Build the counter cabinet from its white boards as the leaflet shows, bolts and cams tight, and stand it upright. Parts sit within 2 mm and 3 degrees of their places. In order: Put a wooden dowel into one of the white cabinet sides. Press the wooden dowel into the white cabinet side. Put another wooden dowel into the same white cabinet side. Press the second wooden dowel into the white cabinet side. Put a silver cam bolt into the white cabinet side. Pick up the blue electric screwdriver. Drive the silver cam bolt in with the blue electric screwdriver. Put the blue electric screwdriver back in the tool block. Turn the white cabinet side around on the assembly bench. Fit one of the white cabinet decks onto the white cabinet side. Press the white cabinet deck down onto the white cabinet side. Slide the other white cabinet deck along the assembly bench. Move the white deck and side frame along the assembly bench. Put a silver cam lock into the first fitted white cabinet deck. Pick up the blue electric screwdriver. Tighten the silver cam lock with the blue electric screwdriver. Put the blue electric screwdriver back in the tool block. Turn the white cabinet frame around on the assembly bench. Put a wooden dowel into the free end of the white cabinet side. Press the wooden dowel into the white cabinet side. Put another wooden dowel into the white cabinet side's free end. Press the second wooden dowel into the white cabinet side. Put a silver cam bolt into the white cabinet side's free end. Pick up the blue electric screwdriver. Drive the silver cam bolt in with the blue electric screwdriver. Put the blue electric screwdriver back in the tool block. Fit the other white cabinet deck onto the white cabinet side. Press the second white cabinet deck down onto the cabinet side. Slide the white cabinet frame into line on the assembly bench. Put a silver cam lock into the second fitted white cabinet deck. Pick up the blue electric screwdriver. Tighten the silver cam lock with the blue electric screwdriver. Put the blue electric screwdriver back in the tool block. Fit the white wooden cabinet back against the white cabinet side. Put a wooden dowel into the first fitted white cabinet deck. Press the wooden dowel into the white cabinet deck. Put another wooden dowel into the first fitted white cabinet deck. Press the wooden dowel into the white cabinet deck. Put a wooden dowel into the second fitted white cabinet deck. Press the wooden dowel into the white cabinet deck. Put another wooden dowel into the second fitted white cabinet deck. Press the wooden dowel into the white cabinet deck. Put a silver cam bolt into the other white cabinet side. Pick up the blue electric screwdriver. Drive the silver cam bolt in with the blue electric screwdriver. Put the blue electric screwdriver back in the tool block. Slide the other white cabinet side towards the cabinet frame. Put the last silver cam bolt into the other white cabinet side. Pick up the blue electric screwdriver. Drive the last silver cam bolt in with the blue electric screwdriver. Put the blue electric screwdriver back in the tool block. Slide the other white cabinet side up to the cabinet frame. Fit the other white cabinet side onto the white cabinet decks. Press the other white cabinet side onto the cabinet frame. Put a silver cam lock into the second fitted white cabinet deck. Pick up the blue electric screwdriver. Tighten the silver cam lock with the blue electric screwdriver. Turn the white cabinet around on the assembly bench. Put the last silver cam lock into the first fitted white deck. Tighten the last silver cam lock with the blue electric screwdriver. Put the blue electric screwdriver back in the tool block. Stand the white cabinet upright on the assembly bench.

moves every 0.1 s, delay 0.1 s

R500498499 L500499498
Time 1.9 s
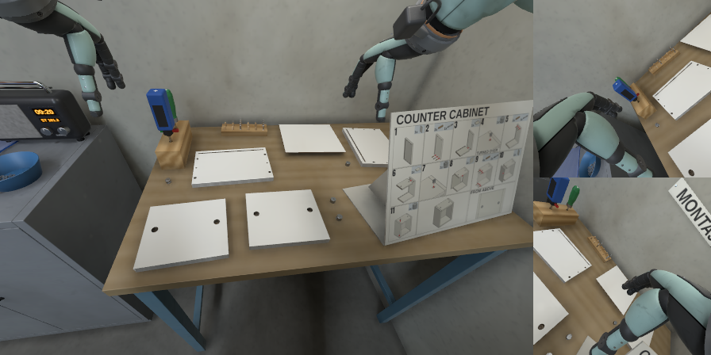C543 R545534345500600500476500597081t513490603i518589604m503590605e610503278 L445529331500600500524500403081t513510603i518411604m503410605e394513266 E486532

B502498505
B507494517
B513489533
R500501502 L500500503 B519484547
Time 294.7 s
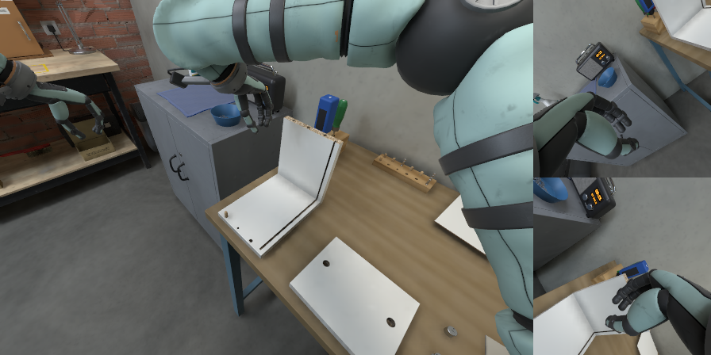C543 R504549359527596492562489577017t512525605i520553605m506554606e543503307 L404562358500600500442500418018t513476605i520445605m506445605e390541272 E486532

R550478532504511500500
R553482529504508502500
R554485528504506503500
R555489527504504504500e533512509
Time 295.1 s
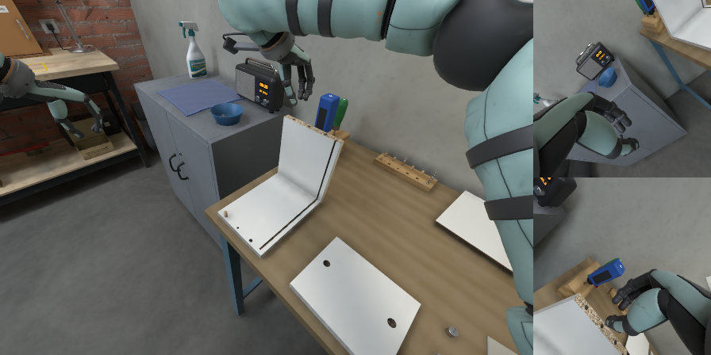C543 R526541372523597494573487567017t512525605i520553605m506554606e555504308 L404562358500600500442500418018t513476605i520445605m506445605e390541271 E486532

R556491526503503505500e535515508
R557494525503501506500
R558497523503500506500
R558500520502499507500
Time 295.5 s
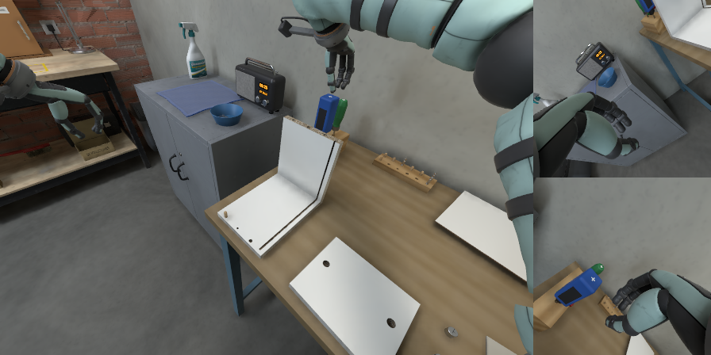C543 R550539384514599497576491565017t512525605i520553605m506554606e571509310 L404562358500600500442500418018t513476605i520445605m506445605e390541271 E486532

R558504518502497507500
R558509516502496507500
R558514515502497507500
R555522512501498505500
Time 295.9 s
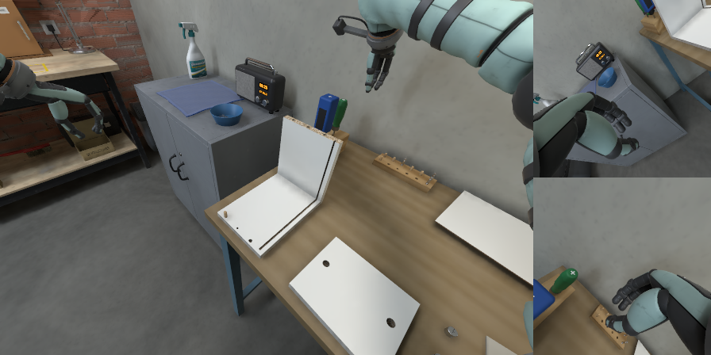C543 R575543392503600499573498568017t512525605i520553605m506554606e586516308 L404562358500600500442500418018t513476605i520445605m506445605e390541271 E486532

R551529510501498503500
R544536507
R538543504
R530550502
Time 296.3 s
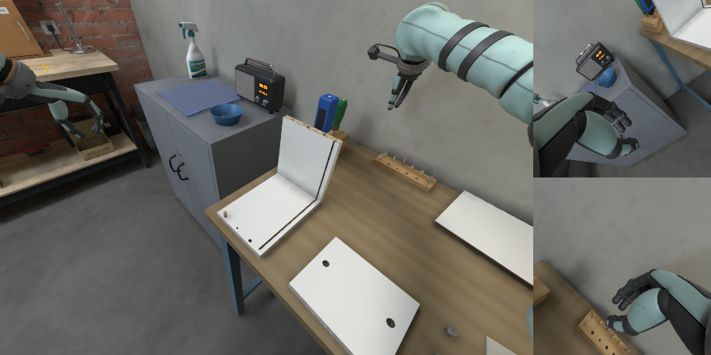C543 R595560396500600500572500569017t512525605i520553605m506554606e596525307 L404562358500600500442500418018t513476605i520445605m506445605e390541271 E486532

R523554501e511520500
R516556499
R510555499
R505546498
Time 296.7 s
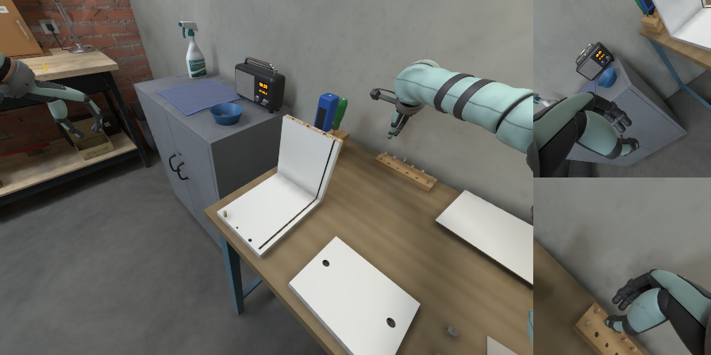C543 R603584397500600500572500569017t512525605i520553605m506554606e600534306 L404562358500600500442500418018t513476605i520445605m506445605e390541271 E486532

R502534498
R500518498
hold
hold
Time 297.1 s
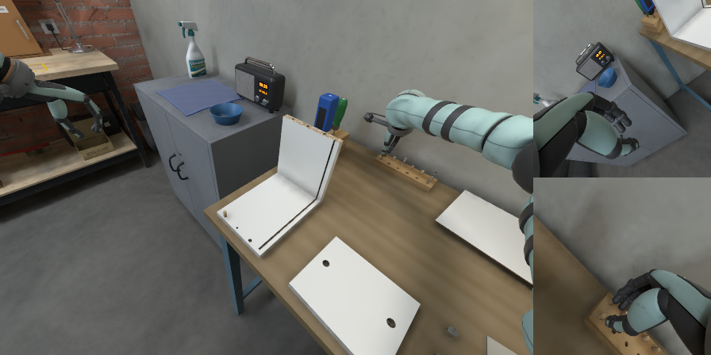C543 R604594397500600500572500569017t512525605i520553605m506554606e601538306 L404562358500600500442500418018t513476605i520445605m506445605e390541271 E486532

hold
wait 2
R499498498
R498498498
hold
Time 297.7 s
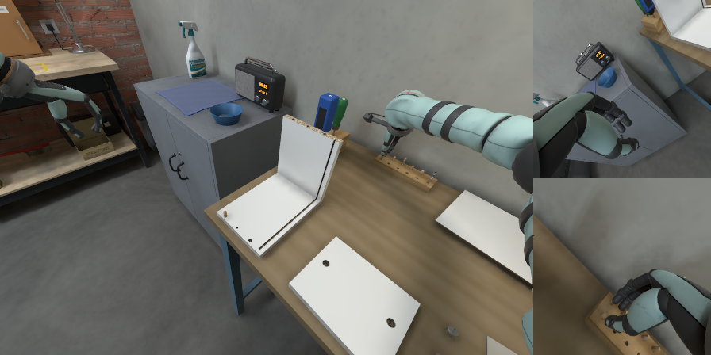C543 R603594396500600500572500569017t512525605i520553605m506554606e601537306 L404562358500600500442500418018t513476605i520445605m506445605e390541271 E486532

hold
hold
R499504498
R498510497
R499511497
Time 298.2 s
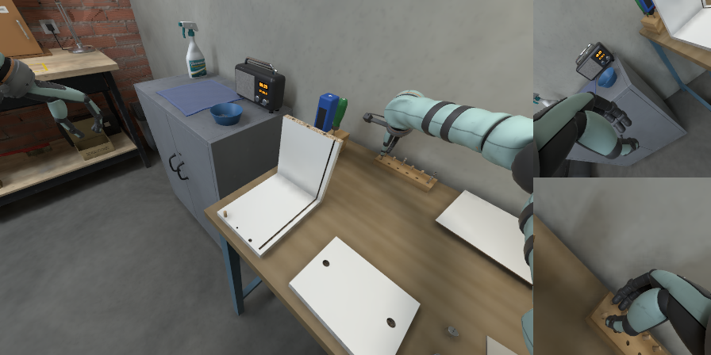C543 R603596396500600500572500569017t512525605i520553605m506554606e601538307 L404562358500600500442500418018t513476605i520445605m506445605e390541271 E486532

R500510498
hold
hold
R500498498
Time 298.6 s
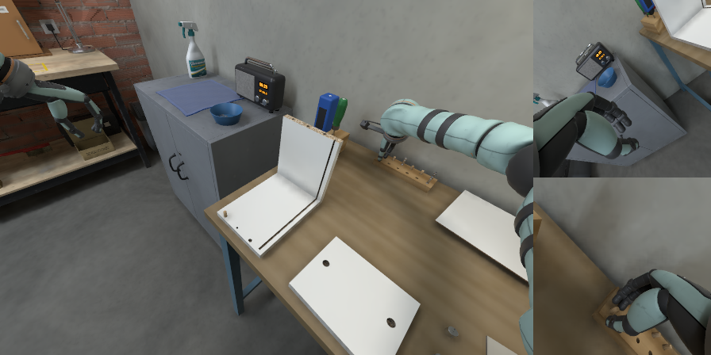C543 R603600396500600500572500569017t512525605i520553605m506554606e601540307 L404562358500600500442500418018t513476605i520445605m506445605e390541271 E486532

hold
hold
Rt500504500i500499501m500496500
Rt500506500i500496501m500494500
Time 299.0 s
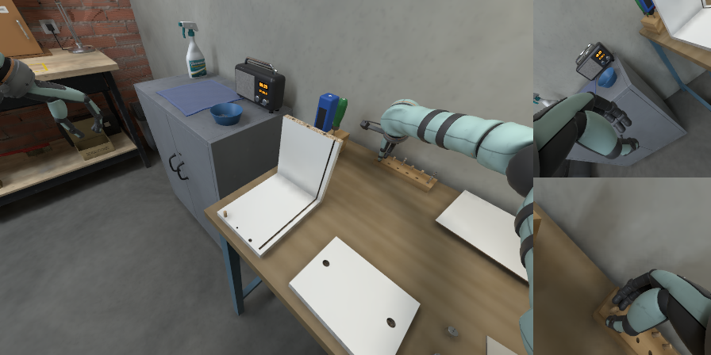C543 R603600396500600500572500569017t512525605i520553605m506554606e601540307 L404562358500600500442500418018t513476605i520445605m506445605e390541271 E486532

Ri500496500
Ri500496500m500498500
Rt501506499i499496499m500497499
Rt500502500i500497500m500498500
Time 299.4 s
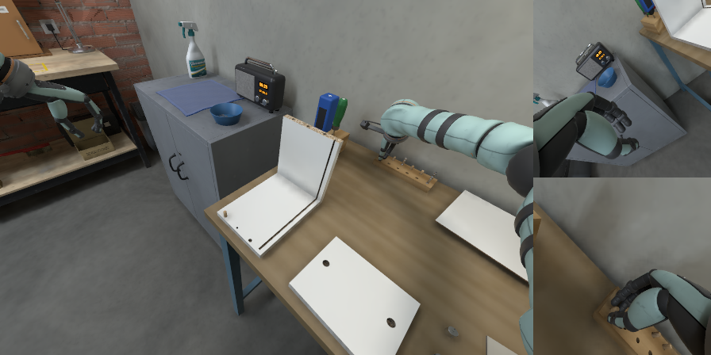C543 R603600396500600500572500569006t513530605i520549606m506549606e601540307 L404562358500600500442500418018t513476605i520445605m506445605e390541271 E486532

Rt500504499i500498499m500497499
Rt500499500i500499500m500499500
Ri500499500
hold
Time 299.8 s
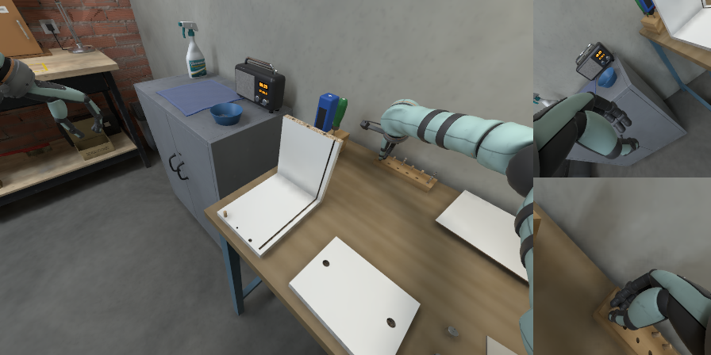C543 R603600396500600500572500569003t513532605i520548605m506547605e601540307 L404562358500600500442500418018t513476605i520445605m506445605e390541271 E486532

hold
R499494499t500501500
R499490499
R500485498
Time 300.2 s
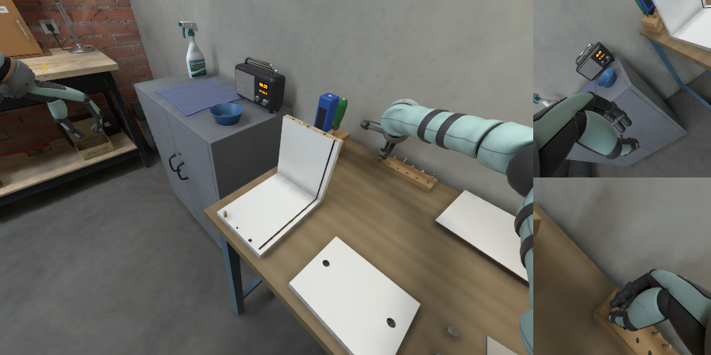C543 R603599396500600500572500569004t513531605i520547606m506547605e601539307 L404562358500600500442500418018t513476605i520445605m506445605e390541271 E486532

R499479498500500499500
R497466498500498495500
R494454498499495491500e493482502
R488446497497492489500e491478500
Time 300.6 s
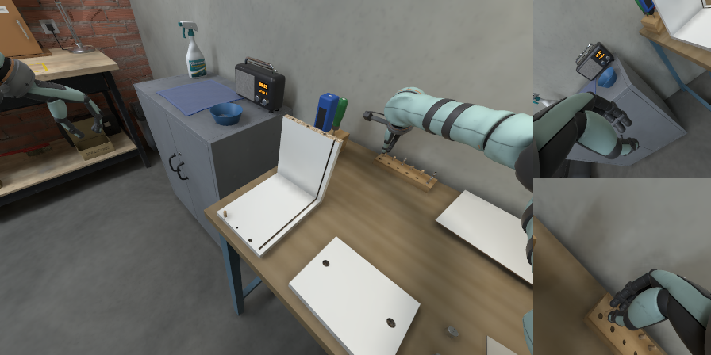C543 R602587396505600500570496571003t513531605i520547606m506547605e600533306 L404562358500600500442500418018t513476605i520445605m506445605e390541271 E486532

R482442495496489489500e489478501
R477443493494486491500
R471446491493483493500t500501499
R466450487493480495500
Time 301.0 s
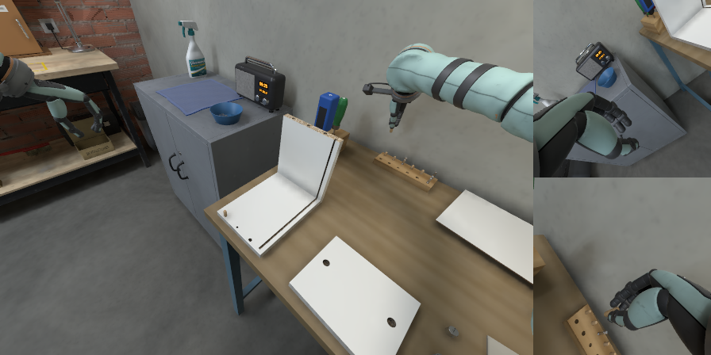C543 R594563394520598495555493583003t513531605i520547606m506547605e598523305 L404561358500600500442500418018t513476605i520445605m506445605e390541271 E486532

R463454484493478497500i500499499
R460458482493476499500
R457462480492474501500
R456467477493473502500t499502500
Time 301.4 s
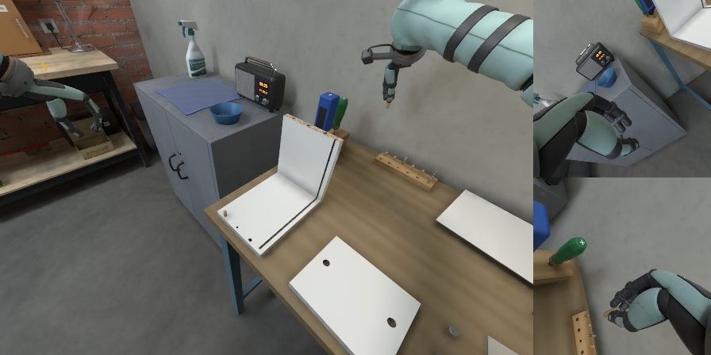C543 R578544387526596494523500597003t513531604i520547605m506547605e596517303 L404561358500600500442500418018t513476605i520445605m506445605e390541271 E486532

R456472475493472504500
R457477473494472506500i499499500
R458482472495472506500e499493497
R458486470495472507500t500501500
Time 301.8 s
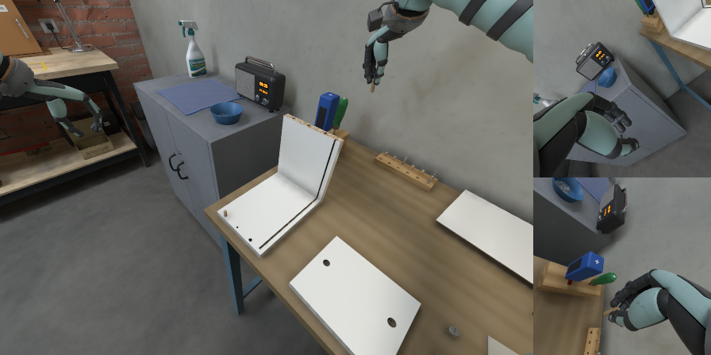C543 R559533377523597496481509598003t512532604i520547605m506547605e596513301 L404562358500600500442500418018t513476605i520445605m506445605e390541271 E486532

R458488469495472508500i500499500
R459493468496472508500
R459498467497472508500t501501499
R459502464497472508500
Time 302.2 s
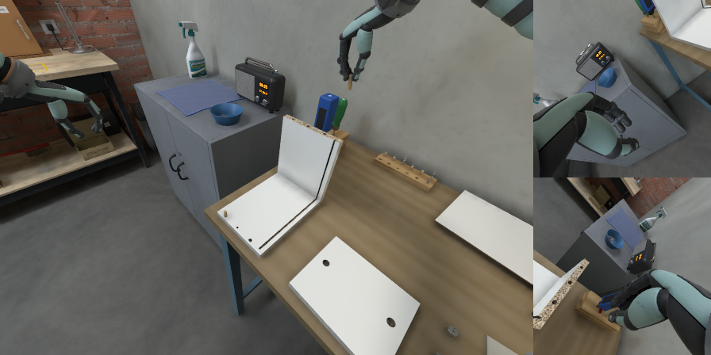C543 R540529364515599499441510580003t512532605i520547605m506547605e597513300 L404562358500600500442500418018t513476605i520445605m506445605e390541272 E486532

R459506462497472509500m499500499
R459511460498472509500
R460517459499474509500
R462524460499478508500
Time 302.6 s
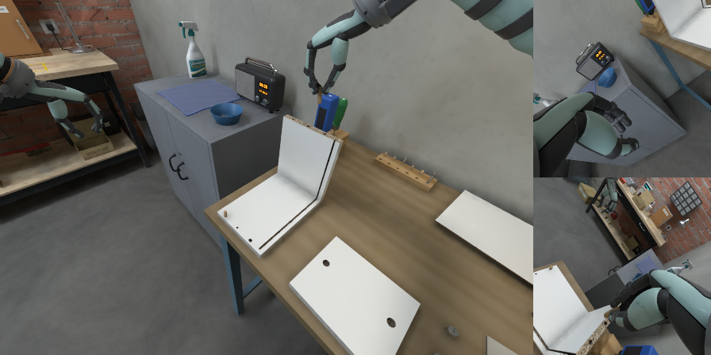C543 R522533348504600502412503548003t512532604i520547605m505547605e599518302 L404562358500600500442500418018t513476605i520445605m506445605e390541272 E486532

R465530462499483506500t501502500i500498500
R468536463499490504500t501504499i500498499m501499500e498512507
R472541465499495502500e496510507
R476545469i499498499m500498500
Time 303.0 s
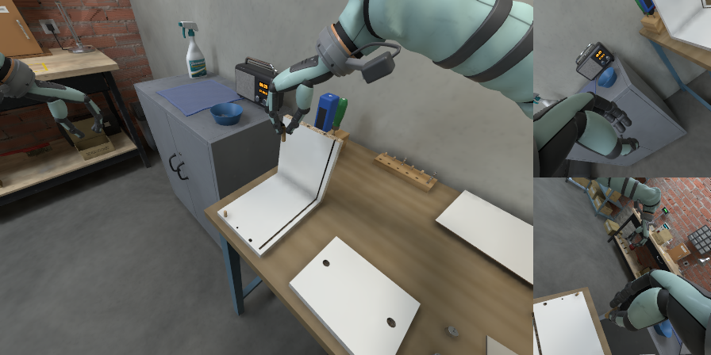C543 R507547332498600502404497528002t513533604i520546605m505547605e598523304 L404562358500600500442500418018t513476605i520445605m506445605e390541271 E486532

R480550473
R484554478
R488556482
R492556486499500501500t500502499
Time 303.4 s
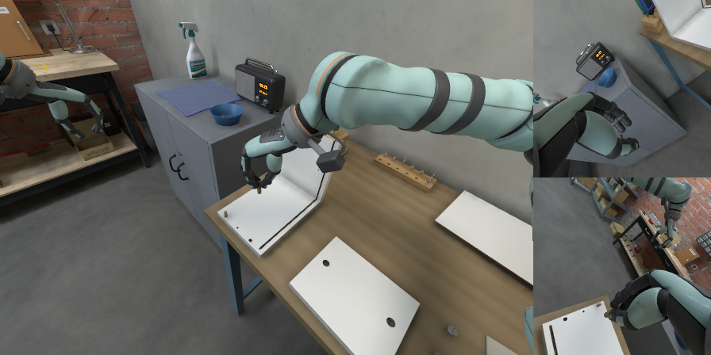C543 R499570321497600501404497528001t513533604i520546605m505546605e595531309 L404562358500600500442500418018t513476605i520445605m506445605e390541272 E486532

R495555490
R498547494
R500535496
R500518497
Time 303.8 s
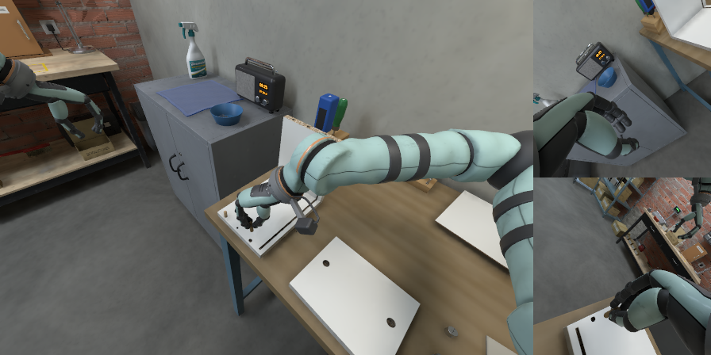C543 R497592318497600500404497528001t513532604i520546605m505546605e594543312 L404562358500600500442500418018t513476605i520445605m506445605e390541272 E486532

hold
R500499499
hold
hold
hold
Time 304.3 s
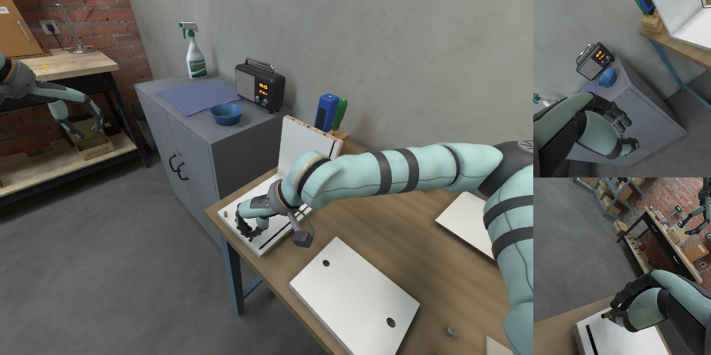C543 R496596318497600501404497528001t513532604i520546605m505546605e594544312 L404562358500600500442500418018t513476605i520445605m506445605e390541272 E486532

hold
R502499500
hold
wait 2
R500501498503500504500
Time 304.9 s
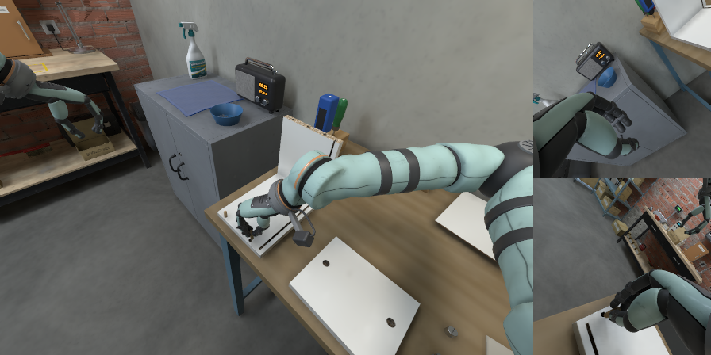C543 R497596318497600501404497528001t513532604i520546605m505546605e594544312 L404562358500600500442500418018t513476605i520445605m506445605e390541272 E486532

R500502497505500508500
R501501497504500506500
hold
hold
